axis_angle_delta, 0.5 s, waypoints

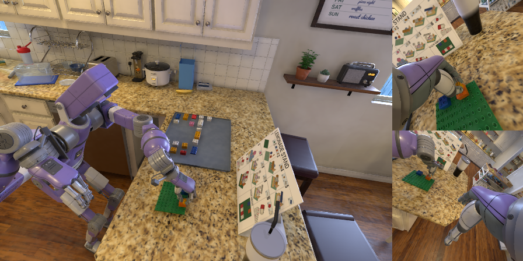R 382 -334 245, 0 0 -100, 100 0 0, 96, tips 15 -12 123, 21 106 124, 4 106 125, -13 107 122. L 677 -118 52, 1 -4 -100, -99 -16 0, 7, tips 15 -36 124, 23 -58 125, 7 -58 125, -11 -43 55. Base. Camera 811 -610 782, -18 79 -58, 96 27 8

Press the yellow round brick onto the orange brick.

right position: 0.0 0.0 0.0
left position: 0.1 0.0 -0.4; gripper: 0.0; thumb: 0.1 -1.8 -0.7; index: -0.2 0.9 -0.3; middle: -0.1 0.9 -0.4; ring: 0.0 0.0 0.0
base: 0.0 0.0 0.0
